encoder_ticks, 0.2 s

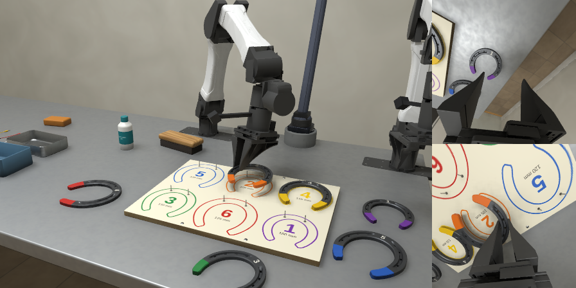R joints 50 19 102 56 100 -106, 354 -59 36, 17 -7 -98, -40 -92 0, 17. L joints -7 -2 110 68 91 14, 295 320 93, 7 2 -100, -35 94 0, 75. Camera 1122 270 404, -83 -42 -35, -46 89 1
2621,2265,3204,2686,3189,838,17,1971,2021,3300,2825,3082,2206,75

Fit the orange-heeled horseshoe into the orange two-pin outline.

2621,2265,3208,2681,3189,838,7,1971,2021,3300,2825,3082,2206,75
